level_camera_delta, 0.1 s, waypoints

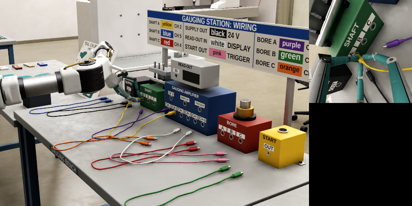R -80 551 1946, 63 66 40, -56 75 -36, 10, tips 0 -10 197, 11 5 199, -10 6 199. Base. Camera 1447, 0 28 96, 100 1 0

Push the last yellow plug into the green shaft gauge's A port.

R501500500500500500518t500520492i464482481m535483482 B500500500
